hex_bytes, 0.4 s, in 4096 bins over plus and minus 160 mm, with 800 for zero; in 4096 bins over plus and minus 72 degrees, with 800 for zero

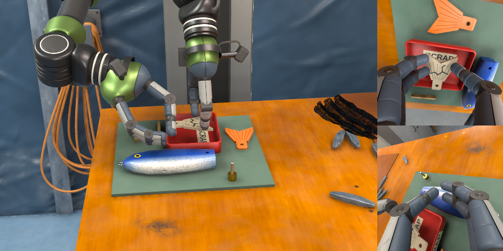R -54 439 822, 60 57 -57, -80 39 -46, 3, tips 0 -11 145, 12 9 147, -12 10 147. L 14 459 923, 0 100 0, 11 0 -99, 34, tips 0 26 146, 12 -26 147, -12 -24 147. Camera 516, -1 46 89, 100 3 0

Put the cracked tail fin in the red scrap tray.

800800800800800800F998008008008008008008008008008117F790F800800800D90800800800800800800800800800
